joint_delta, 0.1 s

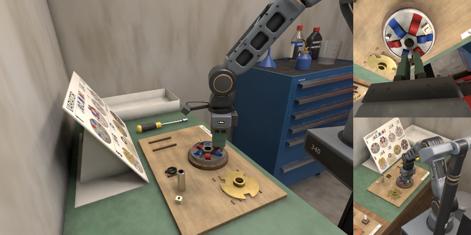R joints 12 28 113 0 39 1, 470 -91 77, 0 -1 -100, -23 -97 0, 13. Torso joints 531. Camera 632 417 403, -7 -90 -42, -99 10 -5

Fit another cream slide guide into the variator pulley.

R500513501500486500496
